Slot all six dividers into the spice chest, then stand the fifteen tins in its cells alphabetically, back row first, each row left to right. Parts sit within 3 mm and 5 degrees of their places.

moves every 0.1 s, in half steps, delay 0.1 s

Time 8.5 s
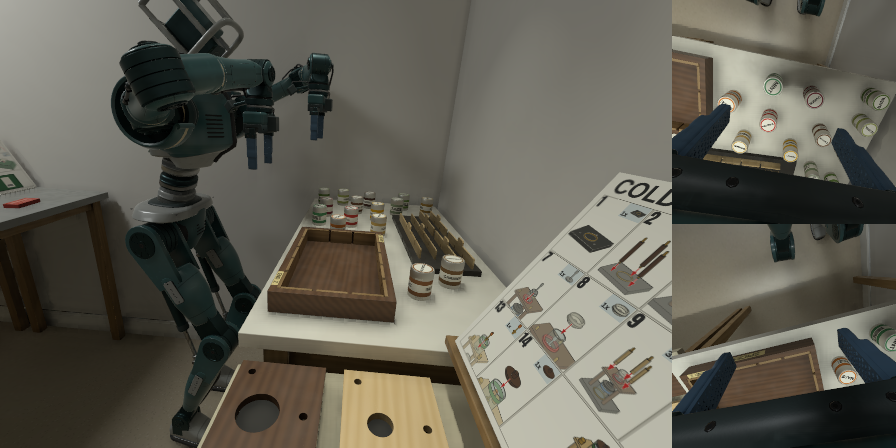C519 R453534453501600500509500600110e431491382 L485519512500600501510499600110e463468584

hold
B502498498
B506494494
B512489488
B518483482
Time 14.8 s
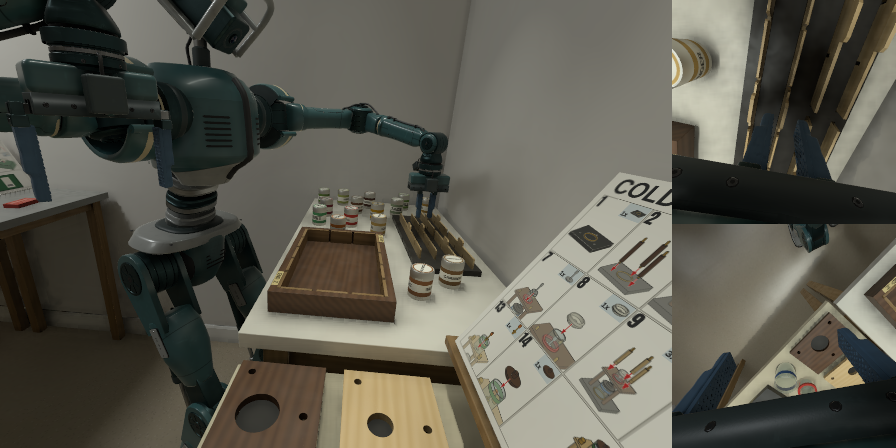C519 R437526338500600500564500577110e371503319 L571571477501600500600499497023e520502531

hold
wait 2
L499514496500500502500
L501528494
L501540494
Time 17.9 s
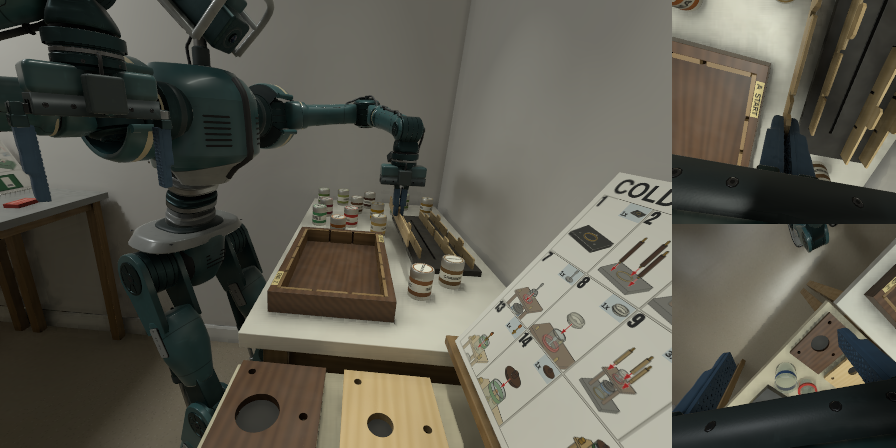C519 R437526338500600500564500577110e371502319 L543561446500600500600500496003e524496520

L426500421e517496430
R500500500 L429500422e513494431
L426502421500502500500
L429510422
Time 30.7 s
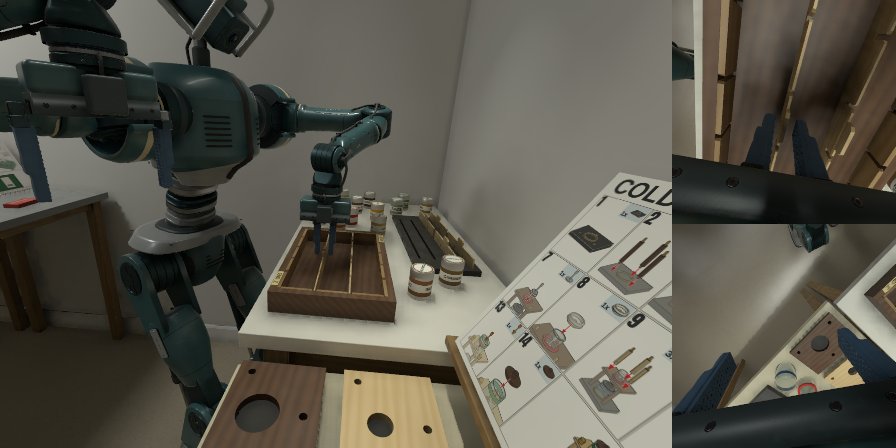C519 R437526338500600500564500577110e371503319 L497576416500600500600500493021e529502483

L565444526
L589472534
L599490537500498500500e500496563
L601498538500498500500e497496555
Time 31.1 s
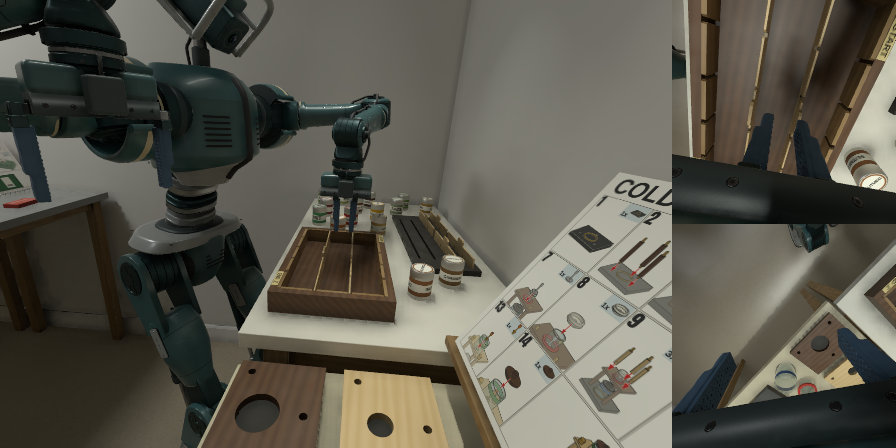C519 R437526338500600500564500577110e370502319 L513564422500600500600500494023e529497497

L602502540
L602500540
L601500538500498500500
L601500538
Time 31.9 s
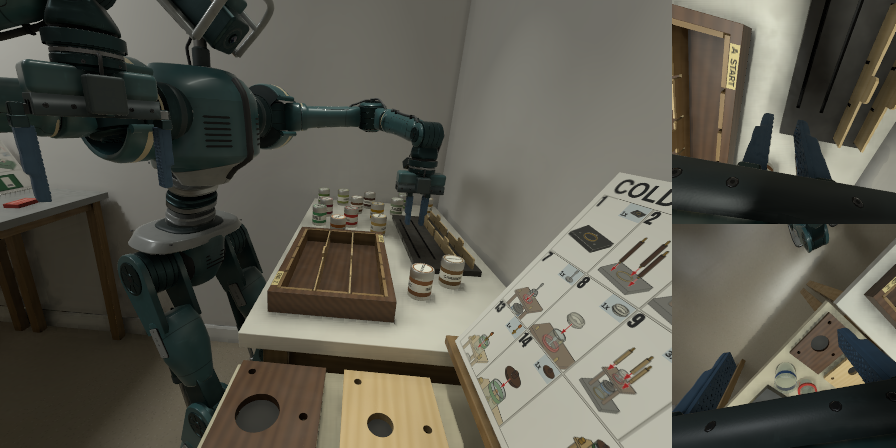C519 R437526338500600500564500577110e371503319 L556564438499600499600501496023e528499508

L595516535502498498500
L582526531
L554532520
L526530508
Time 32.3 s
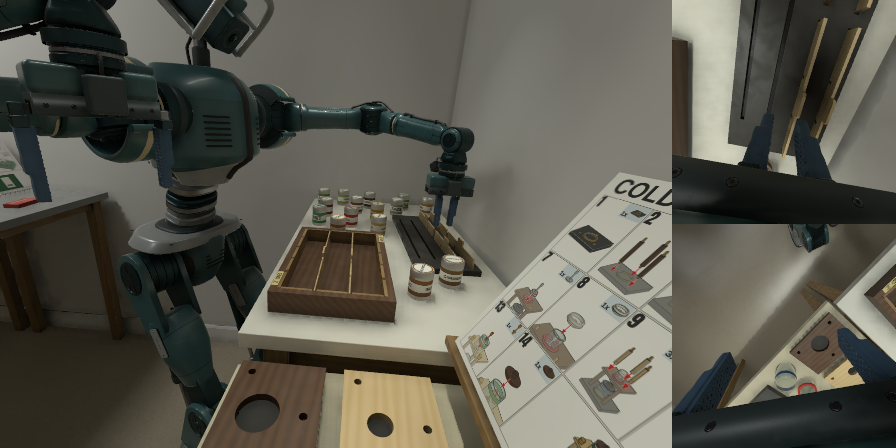C519 R437527338500600500564500577110e371503319 L578568447499600500600501497023e529503503

hold
L502504498
L500500500
hold
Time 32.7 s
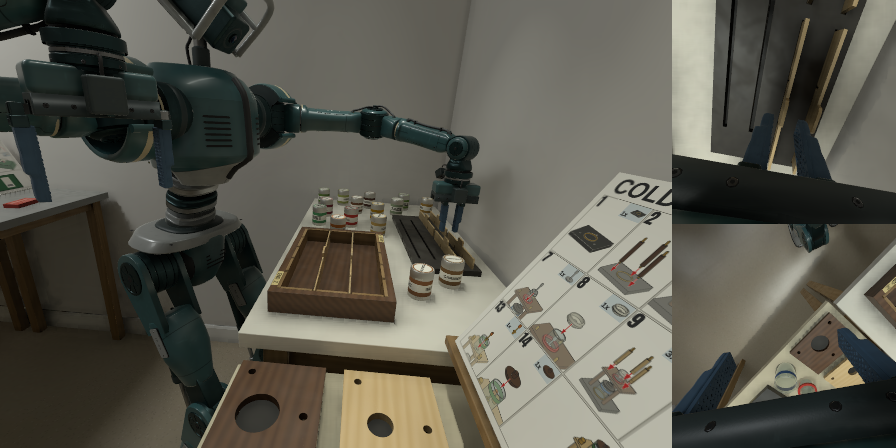C519 R437526338500600500564500577110e371503319 L580571447500600500600500497023e529504502

L500506500
L500518498
L498532498
L498542500
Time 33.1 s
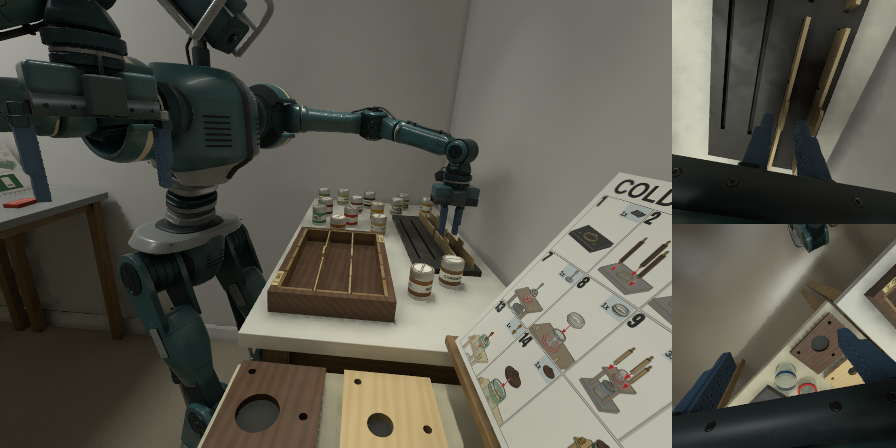C519 R437526338500600500564500577110e371503319 L580575447500600500600500497023e529506502

L500544500500500500492
L500536500
L502524498
hold
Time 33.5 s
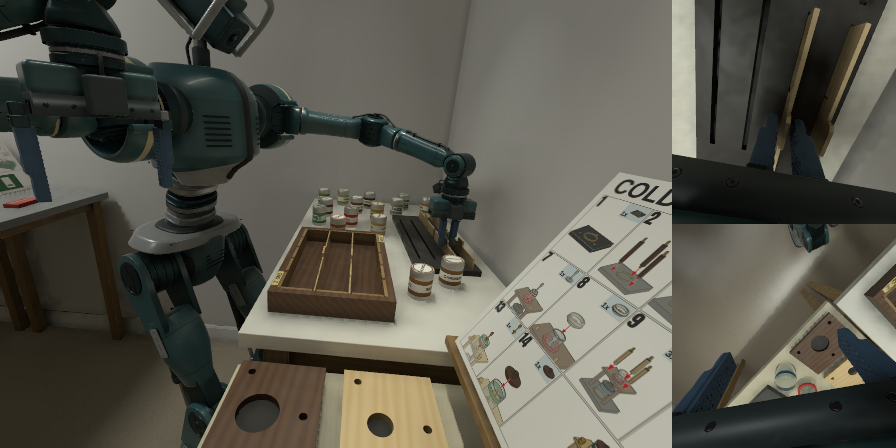C519 R437526338500600500564500577110e371503319 L580583447500600500600500497015e529510500

L500502500
L500500502500500500485
hold
hold
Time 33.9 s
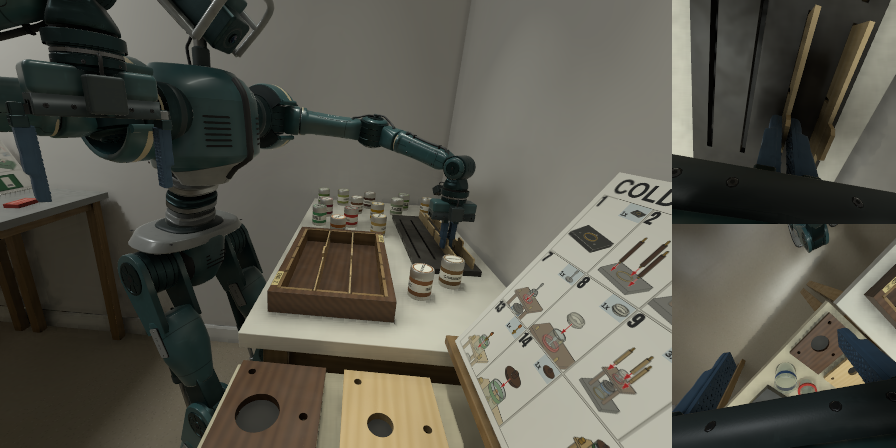C519 R437526338500600500564500577110e371503319 L580583447500600500600500497004e529510500

hold
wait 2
L500482498e500486502
L498462498e501474506
L498434498e503464506
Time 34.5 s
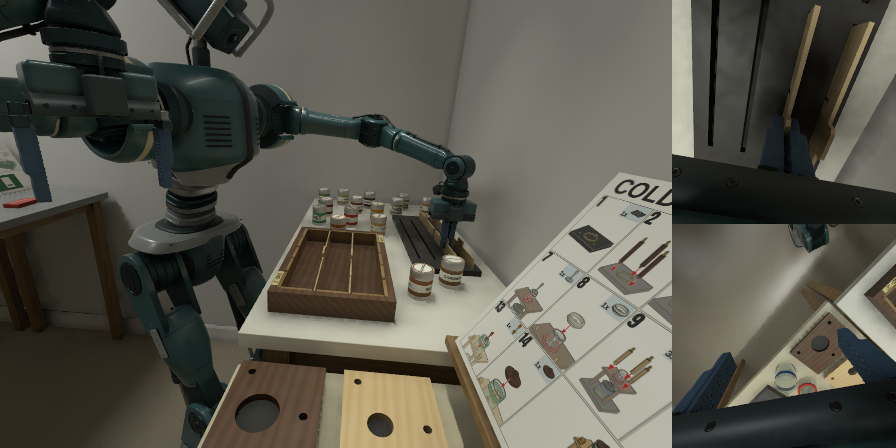C519 R437527338500600500564500577110e371503319 L580580447500600500600500497003e529507501

L493416497500498502500
L477424483500486502500
L458446468500474500500
L445468458500468500500
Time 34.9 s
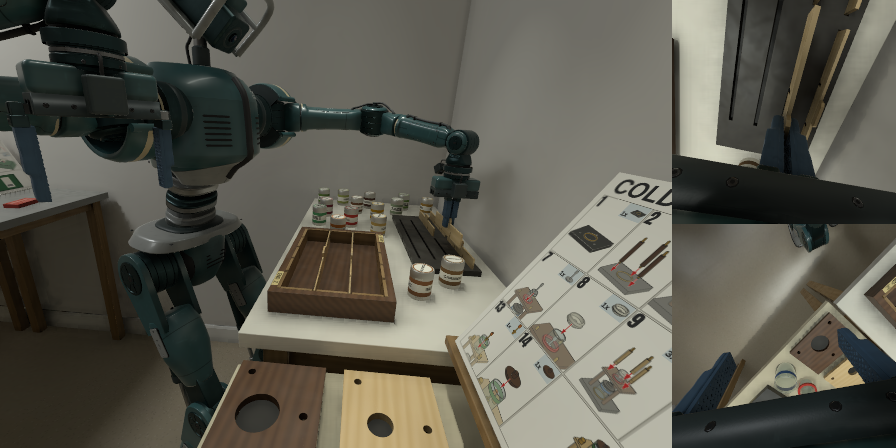C519 R437527338500600500564500577110e371502319 L576565445499600500600501504003e529500503

L440486455500466502500
L438496453500464502500e500490490
L438500453500464500500e500488488
L438500453500464500500e501490482
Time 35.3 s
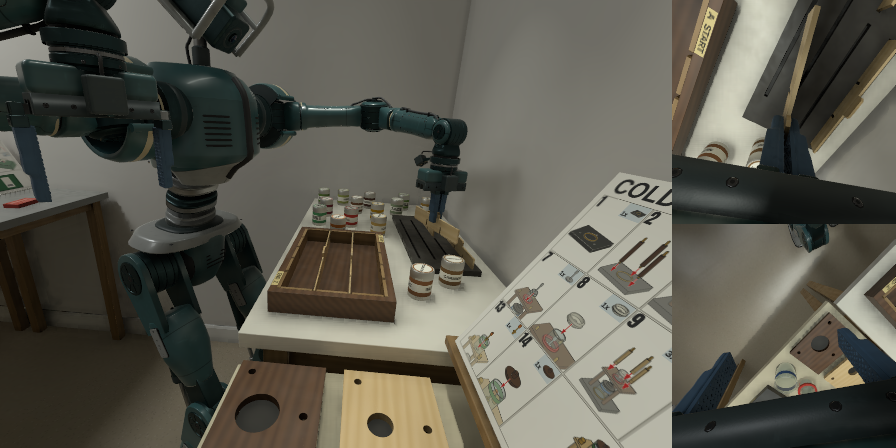C519 R437527338500600500564500577110e371503319 L563561435500600500595500531003e529497501

L440500453500464500500e501494480
L440500453500464500500e502496473
L438500453498464502500e501494471
L438500453498464502500
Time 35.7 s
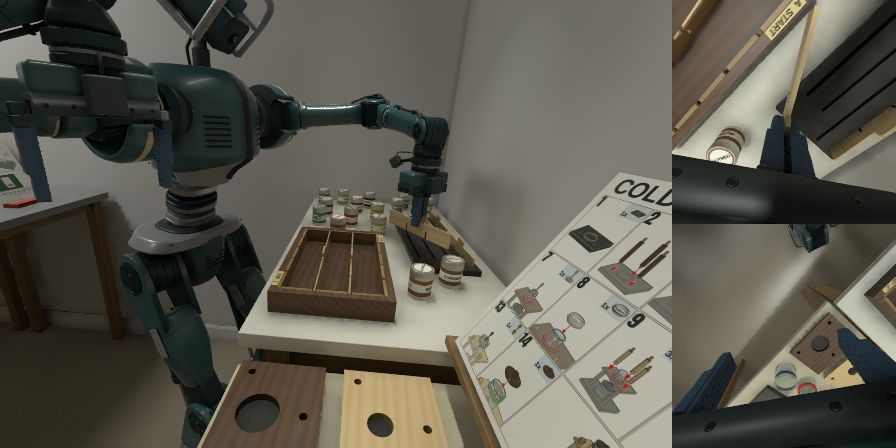C519 R437526338500600500564500577110e371503319 L549561424500600500583500555003e529496496

L438500453500464500500
L440500453500464500500
L440500455500464500500
L438500453500464500500
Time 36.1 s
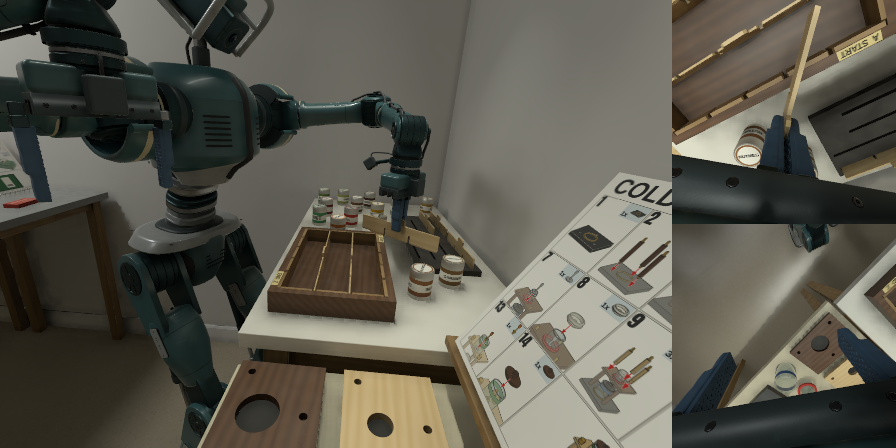C519 R437527338500600500564500577110e371502319 L535561414500600500565500576003e529495488

L438500453500464500500e493488455
L438500453498464500500
L440500455500464500500
L440500453500464500500
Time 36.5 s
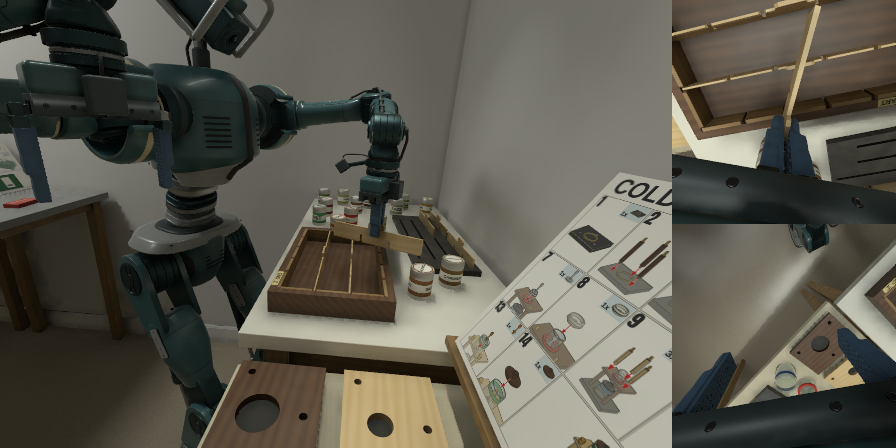C519 R437527338500600500564500577110e371503319 L521562404500600500542500591003e527493477

L440502453500464500500
L440510455498464500500
L445520458498466500500
L461528470500476500500
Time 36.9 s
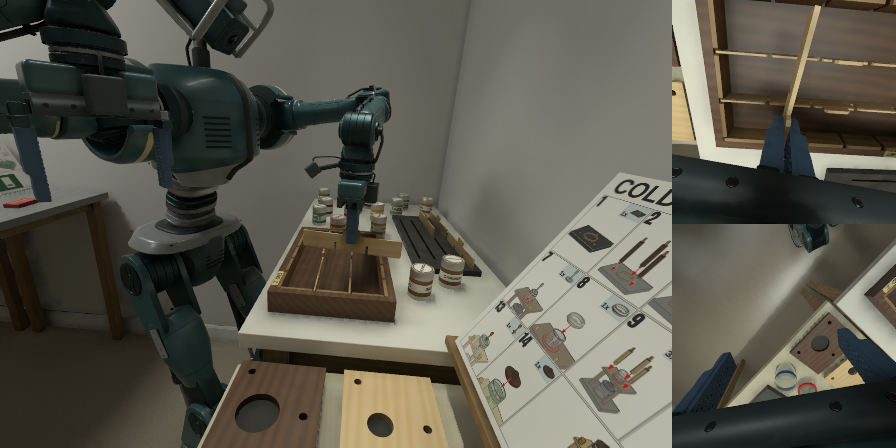C519 R437526338500600500564500577110e371503319 L509562395501600500518500598003e524494468

L479530485500488500500e492510477
L493520495e496502490
Le500500498
hold
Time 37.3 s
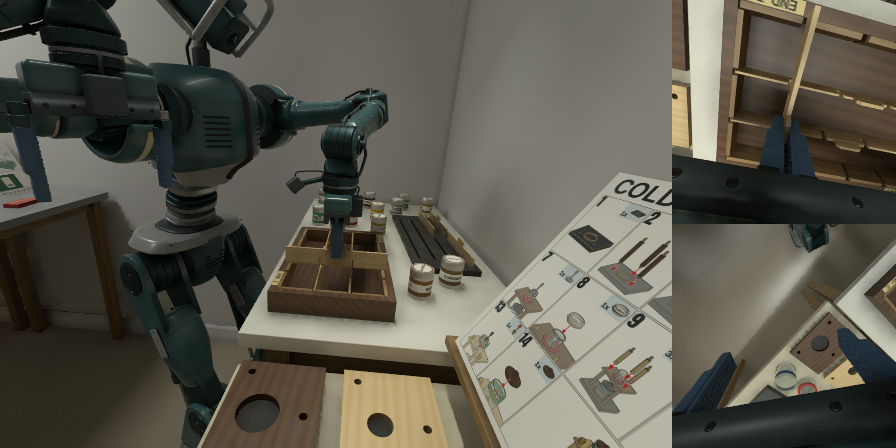C519 R437526338500600500564500577110e371503319 L503568391501600500507500600003e522496462

hold
L500506502
L500514502
L500518500
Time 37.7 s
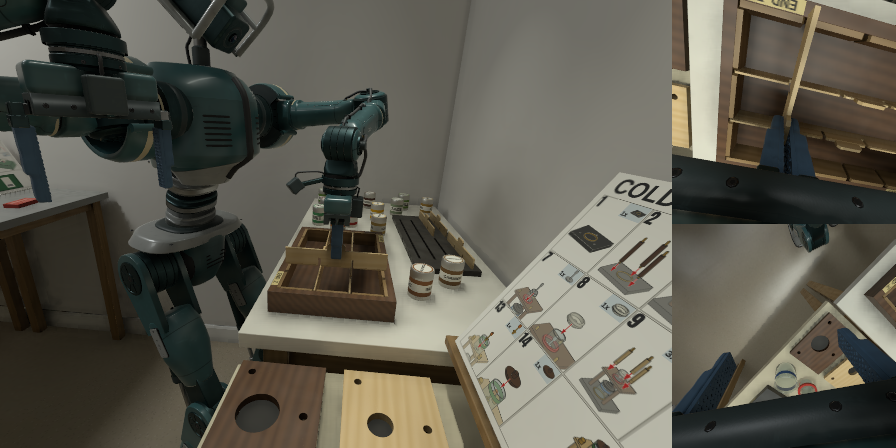C519 R437527338500600500564500577110e371502319 L503569391500600500507500600003e523496462

L500520500
L500518500
L500518500
L500522500
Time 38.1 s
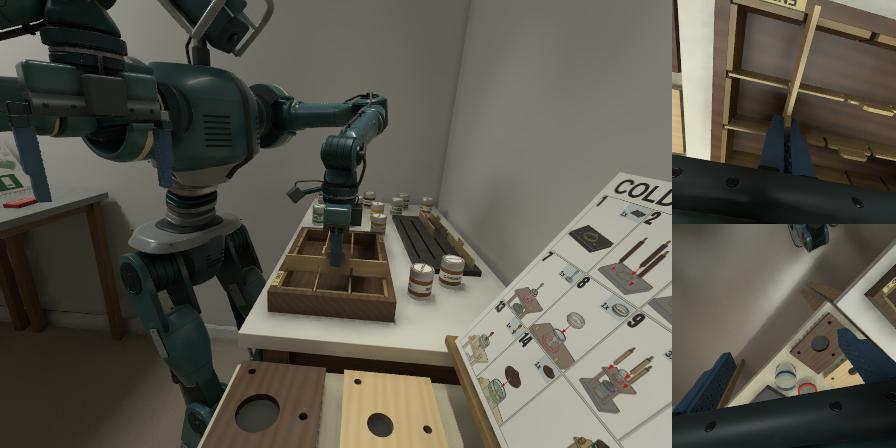C519 R437527338500600500564500577110e371502319 L503573391500600500507500600003e523498462

L500528500
L500530500
L500526500
L500520500
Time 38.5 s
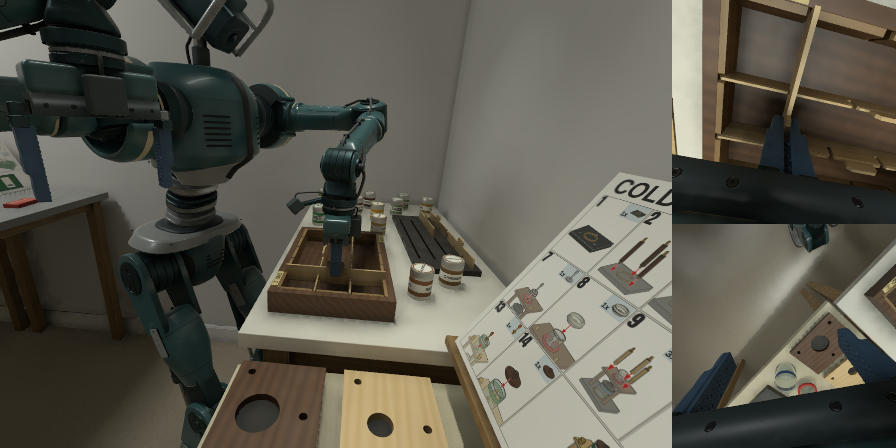C519 R437526338500600500564500577110e371502319 L503579391500600500507500600003e522503461

L500516500
L500510500
hold
hold
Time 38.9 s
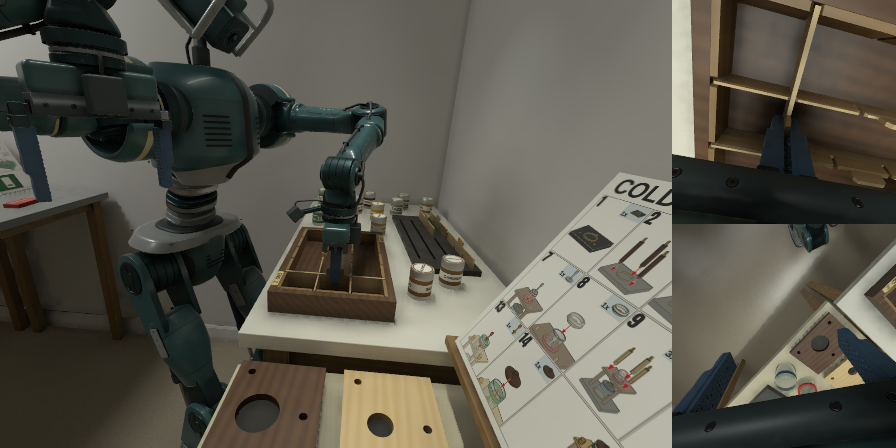C519 R437527338500600500564500577110e371502319 L503582391500600500507500600003e522504461

L500500500
hold
hold
hold
L500500500500500500517
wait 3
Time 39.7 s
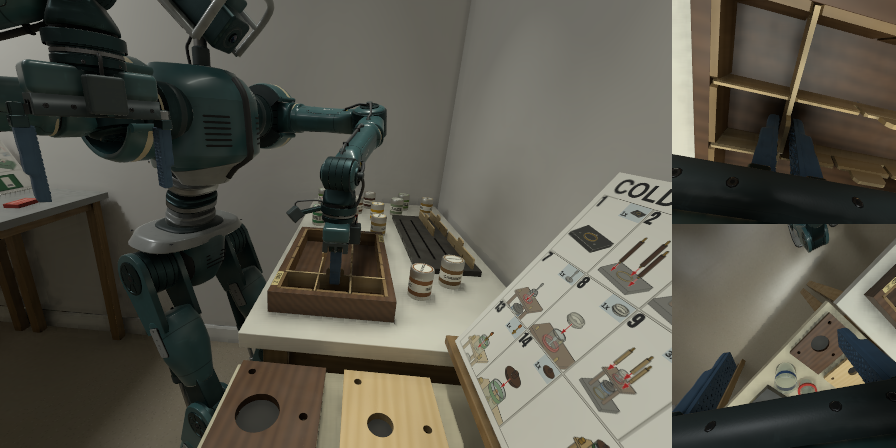C519 R437526338500600500564500577110e371502319 L503582391500600500507500600017e522504461

hold
hold
L500494500
L500478500
L504456501500502500503
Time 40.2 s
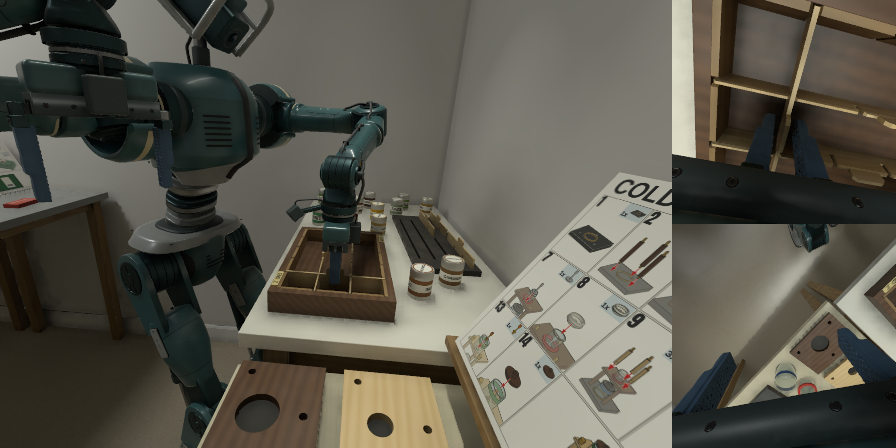C519 R437526338500600500564500577110e371502319 L503581391500600500507500600020e522503461

L511430508500506500500
L527424518500514500500
L550444532500526500500
L568470546500534502500e517482556
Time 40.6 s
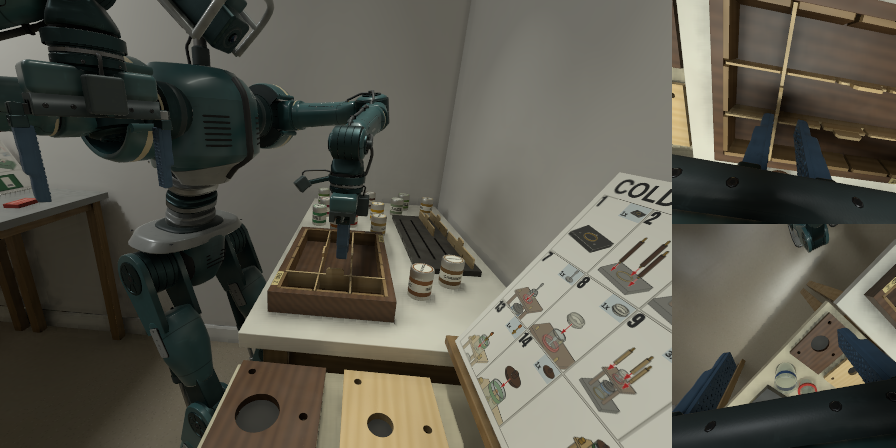C519 R437526338500600500564500577110e371502319 L508566394501600499515501599023e524497465

L575488551500536502500
L575498549500538500500
L571502547502538500500
L573500549502538500500
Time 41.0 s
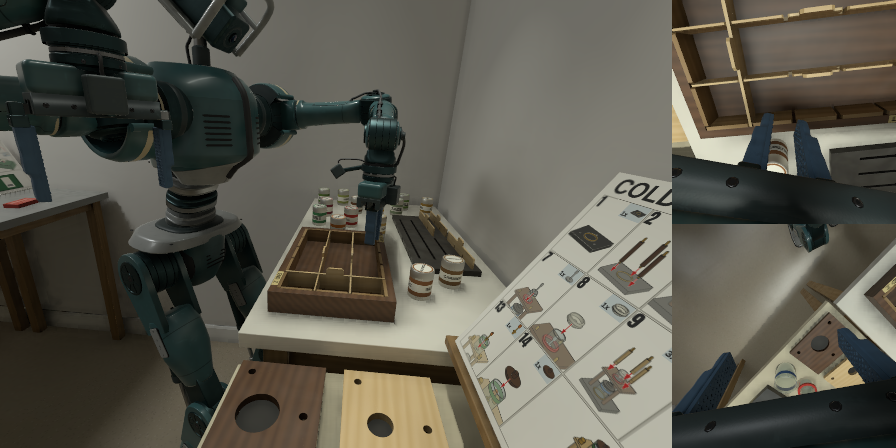C519 R437527338500600500564500577110e370502319 L526564406500600500546500589023e528496481

L572500547500538500500
L575500549500538498500e504502540
L573500549500538498500e502498538
L573500549500538500500
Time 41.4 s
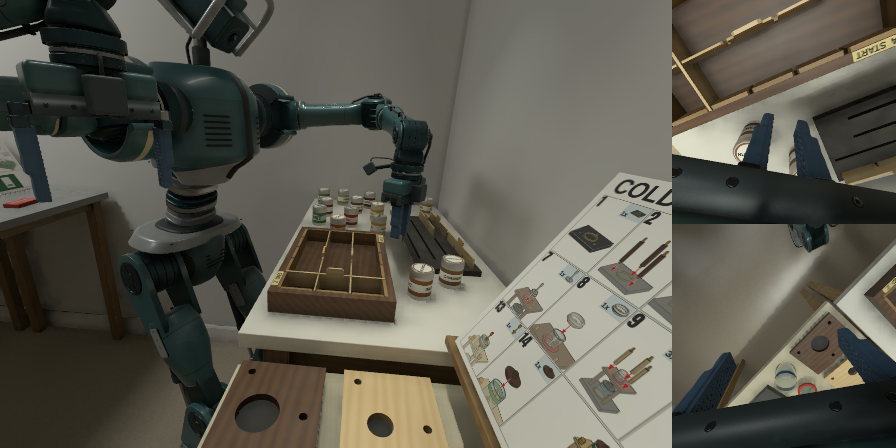C519 R437527338500600500564500577110e370502319 L541564415500600500567500575023e529497488

L572500547500538500500
L574500547500538500500
L573500549502538500500
L573500549502538498500
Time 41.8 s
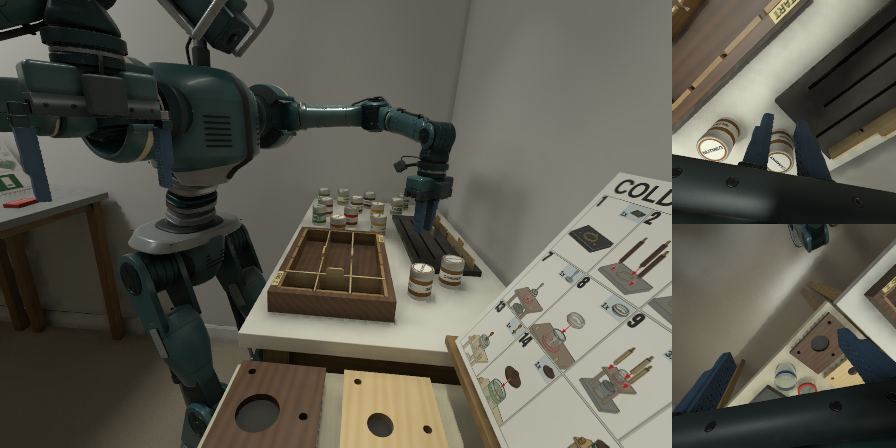C519 R437526338500600500564500577110e371503319 L559564427499600500587501549023e529499496

L572500547500538498500e500502510
L572500547500538500500e499502504
L573500549500538500500e501506496
L573506549500538498500
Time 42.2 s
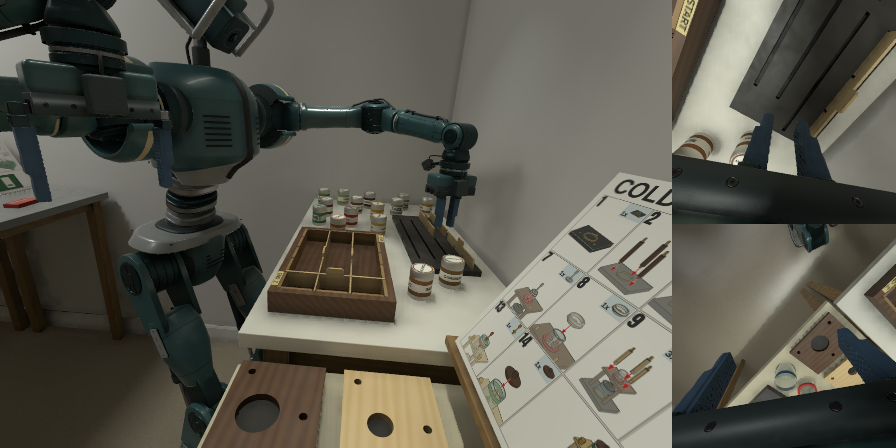C519 R437526338500600500564500577110e371502319 L576564438499600500598501522023e529500497

L572516547500538498500
L563526540502534498500
L541534526502522498500
L520530511500510500500
